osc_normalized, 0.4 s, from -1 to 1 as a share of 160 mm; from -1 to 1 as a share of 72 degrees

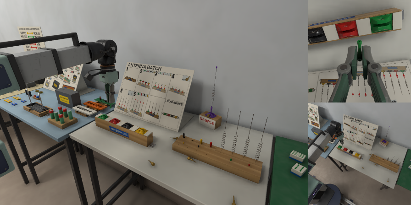R 66 645 153, 3 -7 -100, -99 15 -4, 7. Base. Camera 665 128 476, -52 75 -41, 83 56 -2

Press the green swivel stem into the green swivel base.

[-0.142, -0.027, -0.176, -0.006, 0.012, 0.056, 1.00, 0.000, 0.000, 0.000]
